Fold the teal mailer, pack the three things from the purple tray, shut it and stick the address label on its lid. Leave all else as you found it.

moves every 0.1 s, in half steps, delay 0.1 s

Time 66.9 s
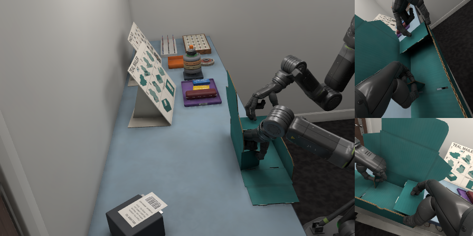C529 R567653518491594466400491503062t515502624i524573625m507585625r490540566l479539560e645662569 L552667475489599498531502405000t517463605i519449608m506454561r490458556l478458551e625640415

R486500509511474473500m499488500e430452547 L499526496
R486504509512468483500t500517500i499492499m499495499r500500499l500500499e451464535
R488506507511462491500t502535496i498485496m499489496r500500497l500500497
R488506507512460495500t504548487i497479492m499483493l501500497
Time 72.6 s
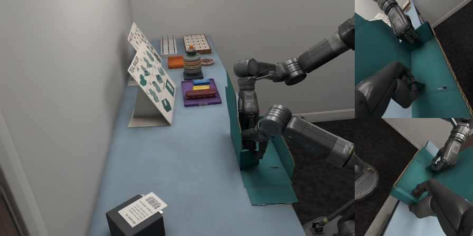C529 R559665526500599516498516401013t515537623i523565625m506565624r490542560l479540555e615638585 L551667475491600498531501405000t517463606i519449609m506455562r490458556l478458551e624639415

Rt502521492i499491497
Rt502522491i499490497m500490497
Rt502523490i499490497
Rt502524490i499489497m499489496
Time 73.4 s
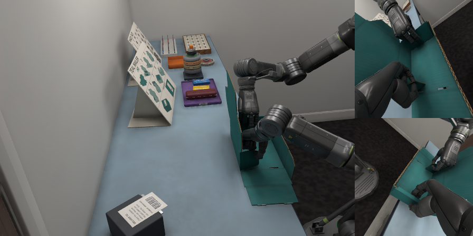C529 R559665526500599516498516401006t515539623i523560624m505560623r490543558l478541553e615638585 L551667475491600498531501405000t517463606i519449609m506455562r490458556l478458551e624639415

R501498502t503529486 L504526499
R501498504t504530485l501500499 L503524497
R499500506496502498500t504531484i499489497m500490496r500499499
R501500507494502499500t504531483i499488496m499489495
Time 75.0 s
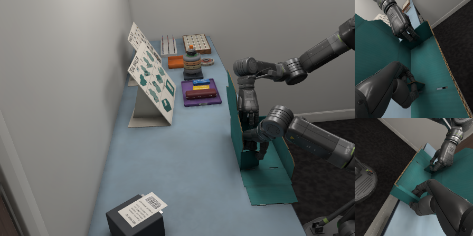C529 R559665527500599511498511401003t515542623i524560625m507560624r490544556l478542551e617638587 L552667475489599498531501405000t517463605i519449608m507454561r490458556l478458551e625640415

R499528506487502497500t501517492i498493497m499493497 L497502500t502488494i503512491
R501534504487502497500t502516493i499495498m500494498 L497496500t501489495i502511492
R501538504487504497500t501515494m500496498 L496492501t501490496i502510493
R501538504t501515495i500498500m500497499 Lt502491496i502509494
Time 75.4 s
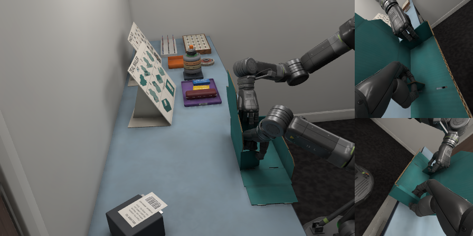C529 R559665526498600503498503400005t516538624i523558624m506558624r490544556l478542551e618640588 L552667475490600497531501405000t517463606i519449609m506455562r490457556l478458551e624639415

Rt501515495m500499499 Lt502492496
R503530503t501515495m500499500 L496502501i502508494
R501522502t500514496i500500499
R503514500 Lt502493496i502507494
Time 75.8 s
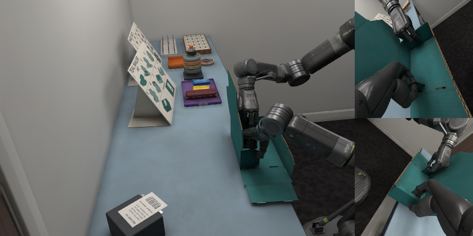C529 R559666526497600500497500400006t516536624i523557624m506557623r490544555l478542551e620641588 L552666475491600497531500405000t517463606i519449609m506455562r490457556l478458551e624639415

R502508499
R502508499i500500501m499500500 Lt501495498i501505496
R502508499t501513496
Ri500499500
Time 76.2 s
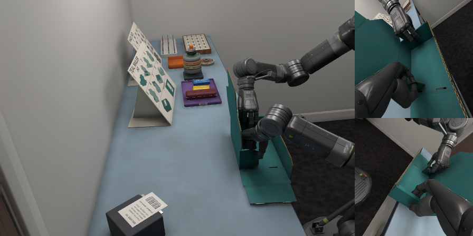C529 R559665526499600501497501400006t515537625i523558624m506558624r490544556l478542551e619641588 L551666475491600498532501405000t517463606i519449609m506455562r490457556l478458551e624639415

R502508499
hold
Rm501499499
hold
L503498500
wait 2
Lt502494497i501506496
Ri499500500 Lt502493497
Lt502493496
R503508500497498497500 L507500502500496500500
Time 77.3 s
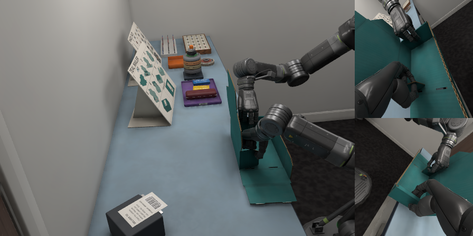C529 R559665526499600500497500400006t515537625i522558624m506558623r490544556l478542551e619641588 L551666475491600498532501405000t517463606i519449609m506455562r490457556l478458551e624639415

R504508505497494497500 L517500504500492500500t502495498i501505497
R505508506497492497500i501500500 L519498505500492500500
L514498504t502494497i501506496
Lt502493497
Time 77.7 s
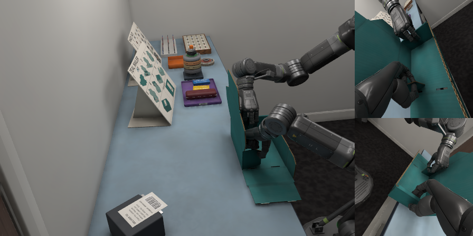C529 R559665527499600500501500400006t515537625i523558624m506558623r490544556l478542551e619640588 L554666475491600498535501406000t517463606i519449609m506455562r490457556l478458551e626640414

Ri500499500 L504500502t502493496
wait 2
Lt502497501i500501503m500501503
Lt502511513i498484514m499502524r500501501l500500501
Lt499531519i499463518m498479553r500502504l501501503
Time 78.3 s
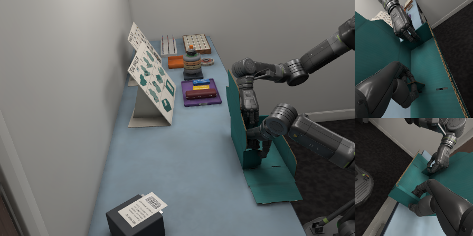C529 R559665526499600500502500400006t515537625i523558624m506558623r490544556l478542551e619640588 L554666475491600498536501407000t517463608i519448612m506456565r490457556l478458551e626641414

Lt497544513i504454510m499446555r500503505l500501503
Rt500509497i499496499 Lt498535504i505470502m499445534r500501505l500501504
Lt499518498i505483497m502465508l500501503
Ri499495498 Lt499507498i503492498m502484500r500500502l501502504
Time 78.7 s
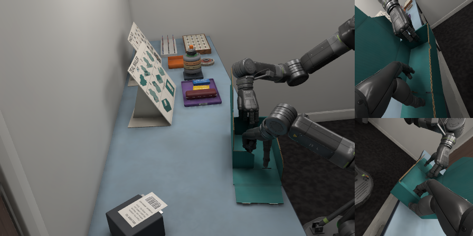C529 R559665526499600499501499400005t516539624i523560625m506559623r490544555l478542551e619640588 L554666475491600497535501406090t516508624i522401626m505406626r490460562l478460555e626640414

Lm501490499r500500502
Lm500494500r500500502l500501502
Lr500500502l500500502
R503506500t500506498i500497499m500499500 L503490500t500492501i500503501m500506500r500500502
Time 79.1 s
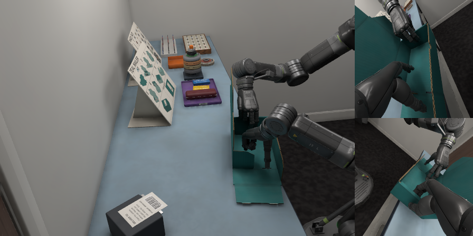C529 R559666526500600499501499400005t516539624i523560624m506559623r490544555l478542551e619640588 L554666475491600497535501407096t515512623i524394624m506394625r490460564l479462558e626640414

R500502500500500500500t500501500i500499500m500499500 L503468500t500486501i500509501m500512500
R497500500t500499500i500501500m500501500 L506442498500498500500t500484501i500511501m500513500
R497500500t500499500i500502500m500502500 L515426496503496500500t500487500i500511500m500513500
R500492500t500498500i500502500m500503500 L524428491507490499500t500494500i500511499m500511500
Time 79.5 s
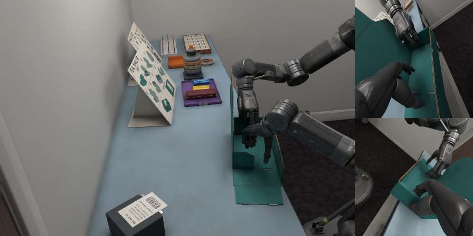C529 R559665526499600499501499400007t517537625i523561625m507559624r490544556l478542551e619640588 L554661475491600497536501407079t515498624i524404626m506405625r490460566l479461560e625639413

R503470500t500498500i500503500m500503500 L530448486513482500500t500496500i500509500m500505500
R502444496498504501500t499492499i500505500m500506500r500499502l500499501 L530468483518476500500m500503500
R501426486500518500500m500504501r500498504l501497503 L530480480521472501500t500499500m500501500
R504430473502532499500t499494500i500502501r500499503l500499504 L536484478521470501500
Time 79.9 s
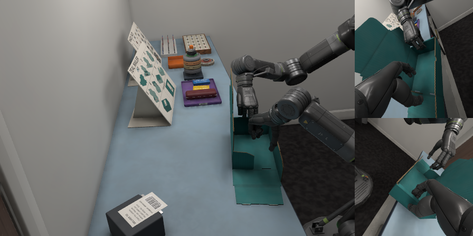C529 R559659526499600499499499400018t516532624i523566625m507565624r490543557l478541552e617638588 L560650473491599506548510413061t515491624i524415626m506415625r490460566l479461560e630640407

R504450458502540499500m500501501r500498506l500499503 L553490477519470505500
R502478449500540500500r500499505l500501504e497514468 L572496474516470507500
R501500450502540499500r500500504 L591500472516470510500e617532463
R499516457503540497500r500500502 L589502473513474510500e620526469
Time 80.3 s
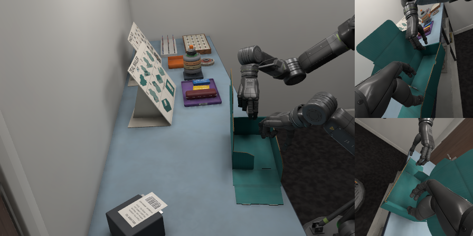C529 R559651518500600500473500404024t515528624i523567626m507566625r490540564l478540557e616640583 L570648468485598516564522426060t515491624i524416626m506415625r490460566l479461560e648646400

R496528464504538499500r500500502l500500501 L557502484508484506500
R493542469504532499500
R492568478503520500500l500499501 L501500502
R491586489
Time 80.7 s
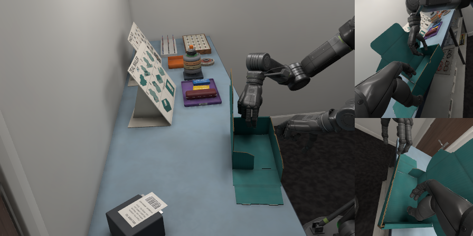C529 R558656511502600502453503412024t515528624i523567626m507566625r490541566l478540558e617642579 L580649465479596520570529434060t515491624i524416626m506415625r490460566l479461560e658647397

R497582497
R501562502l501499501
R504542505
R502530506
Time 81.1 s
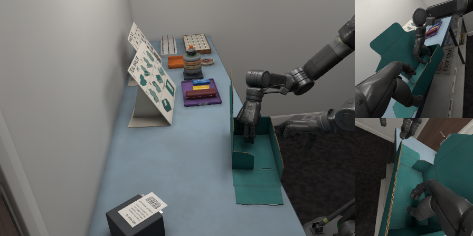C529 R557671510502600503450503414024t515528624i523567626m507566625r490541566l478539559e622647578 L580649465480596519570528434060t515491624i524416626m506415625r490460566l479461560e658647397

R501528507
R502534512
R502534512i501502501
hold
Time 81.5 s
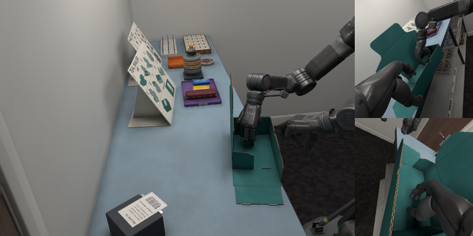C529 R557673509500600501450501413023t515528624i523565625m507566625r490541566l479539560e623648578 L580649465479596519570528434060t515491624i524416626m506415625r490460566l479461560e658647397

L494500502
hold
Rt498499501
hold
Ri500502501 L494500502
Rt498499500 L491502502
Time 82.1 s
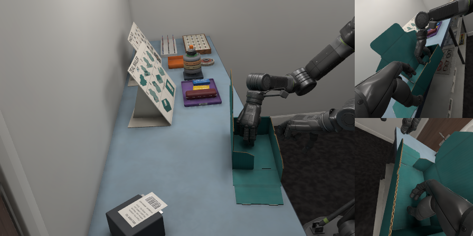C529 R557673510500600501450501414023t516528625i524566625m507566625r490541566l479539560e623648578 L580649465479596519570528434060t515491624i524416626m506415625r490460566l479461560e658647397

Rt498498500 L490502503
Ri500502501
Rt497499500
Rt497499500i500503501
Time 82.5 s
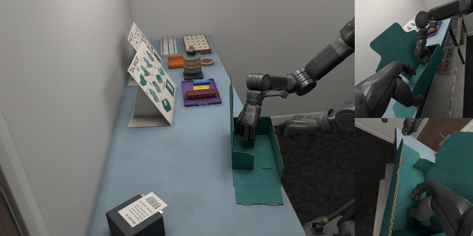C529 R557673509500600501450501414023t516527624i523565625m507566625r490541566l479539560e623648578 L580649465479596519570528434060t515491624i524416626m506415625r490460566l479461560e658647398

hold
L490502503499502498500
Ri501504502 L464514506492512491500
R503532510 L441530510486520486500
R502526509 L445544509487520487500
R503518510t497499501 L469552507492512494500
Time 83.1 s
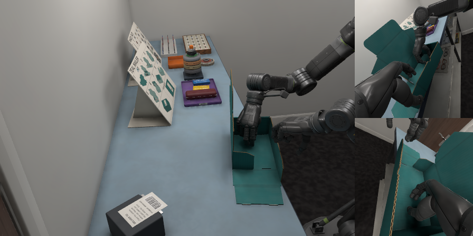C529 R557673509500600500450500414023t515527624i524565625m507566625r490541566l479539560e623648578 L573653466487598515565520427060t515491624i524416626m506415625r490460566l479461560e647645400

R505512509 L495550504497506497500
R506506508i500505501 L510542502499500498500
L523528502500496500500
R507506505t502501499 L528512506500492500500
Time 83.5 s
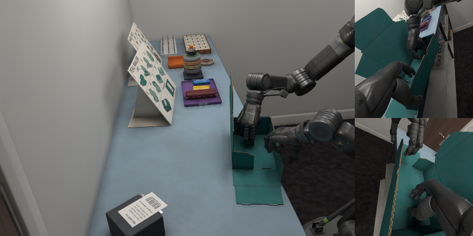C529 R557673510501600501450501414025t513526625i524567626m507566625r490541566l479539560e623648578 L571661466490599513563517424060t515491624i524416626m506415625r490460566l479461560e649647401

R508506506 L530502509500488500500
R511506507 L531498513500486500500
R509506508t501500500 L531498516500486500500
R509506508i500501500 L530498517498488501500
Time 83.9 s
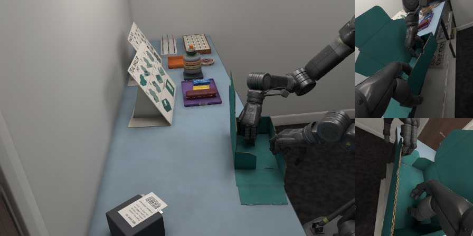C529 R558673510501600502450502413024t514527624i524568626m507566625r490541566l479539560e623648579 L577663468489599513568517429061t515491624i523415626m506415625r490460566l479461560e655649400

R509506508 L527500514500490500500
R506510508i500501500 L523498512500490500500i501502499
R504520505 L514498507
R502528506i500501500 L504496502501498502500i501503500
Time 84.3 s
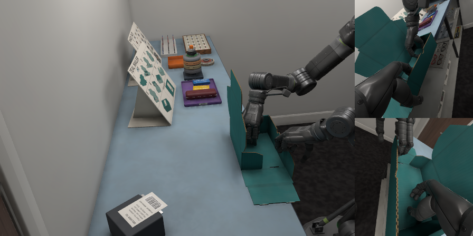C529 R559673511501600502450502413024t515527624i524567625m507566625r490541566l479539560e625648580 L582663470487599512574517435061t515491624i524414625m506415625r490460566l479461560e659651402

R502528506 L487492487505502506500
Rt500501500i500502501 L477486475509504511500i500504500
Rt501505499i499498500m500498500r500500499l500500499 L471482467510504512500
R501528507t501510498i499496500m500496499r500500497l500500497 L475484469510502512500i499500500
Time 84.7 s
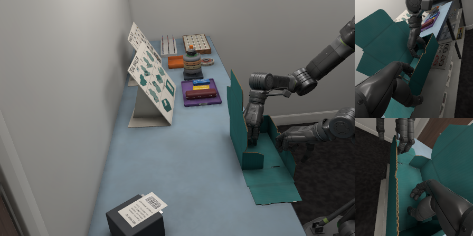C529 R559673511500600501450501413024t515527624i524566625m507566625r490541566l479539560e625648580 L581662468484598514573522435060t515491624i524417625m506415625r490460566l479461560e660650400

Rt501511498l501500497 L482490481i500498500e512498493
Ri499496499r500500497
Rt500504499r500500497l501501497
Rt499490502i500503501m500504501r500500502l500500502
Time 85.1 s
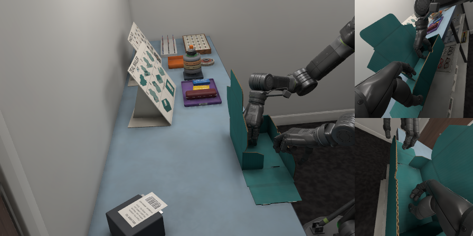C529 R559673510500600500450500413011t516537622i523563624m507562624r490540563l479539557e625649580 L577659464479596519571529436060t515491624i524416625m506415625r490460566l479461560e663649398

Rt499488503i500503502m500505502r500499503l500500502
Rt499486503i500504502m500505502l500499503
Rt499486503m500505502r500500502l500500502
Rt499486502i501504502 L498500504
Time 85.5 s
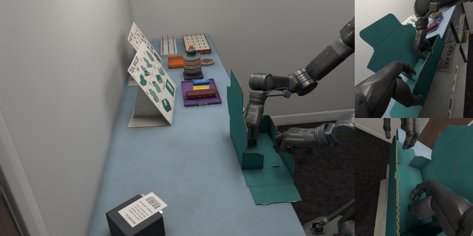C529 R559673510500600500450500413015t515534623i523564624m506564624r491540565l479539558e625649580 L577659464478596519571529436060t515491624i524416625m506415625r490460566l479461560e663649398

Rt499485502i501505502m500505502
Rt499486502
R503528510t499488502i500505502
Ri500506502m500504502
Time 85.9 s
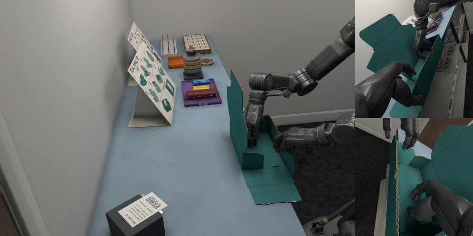C529 R559673510500600501450501413023t515527624i524565625m506566625r491540566l479539559e625649580 L578659464479596519571529436060t515491624i524416625m506415625r490460566l479461560e663649398

hold
R502530509 L483498498
Ri500507502 L462498495501502502500
R502530506t499492502 L442498501503506500500
L431498513503510500500
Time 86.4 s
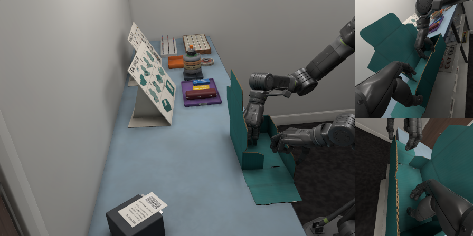C529 R559673510500600501450501413025t515525625i523564625m506567625r491540566l479539559e625648580 L572659464478596520570530435061t515491624i524416625m506415625r490460566l479461560e658649399

Rt500493501i501508502 L430498531500510500500
Rt500494501 L435500550495506497500t500498500
Ri501509501 L448504563490496490500
L465506570487484485500
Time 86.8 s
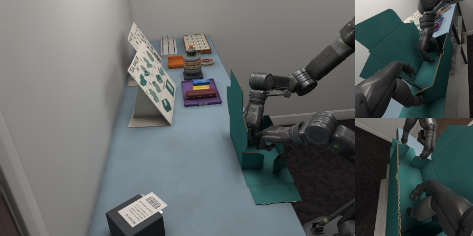C529 R559673510500600502450501413025t515525625i523564625m506567626r491540566l479539559e624648579 L561659472482597518568526431062t515493624i524416625m506415625r490460566l479461560e644648407

Rt500495500i501510501 L482508566486474483500t499497500
Rt500496500 L494508559486468483500
Ri501509502 L502506547489464486500t500496500
L509504539491464489500
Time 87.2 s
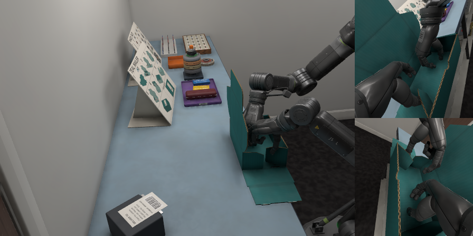C529 R559673510500600502450501413027t515525625i523566625m506567625r491540566l479539559e624648579 L559661483491599507583512445060t513491624i524416625m506415625r490460566l479461560e635650420

Rt500498500i502509502 L515504531495464491500t502498501
L520504525496466493500
Rt500499501 L512492508499480498500
L492472484502500506500t502501500
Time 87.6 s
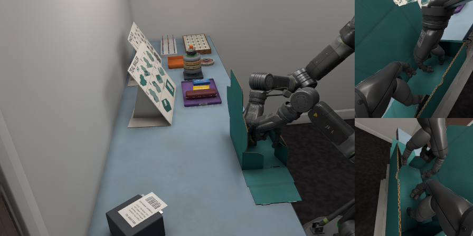C529 R559673510500600501450501413027t515525624i524566625m506567625r491540566l479539559e625649579 L563661488494600503593507463058t515488625i524416625m506415625r490460566l479461560e635653427

Rt500499501 L482448468510514512500
Rt499499501 L485432469520520515500t501502500
Rt499499500m500501501 L492442481520518512500t501502500
L495468491512510508500t500502499
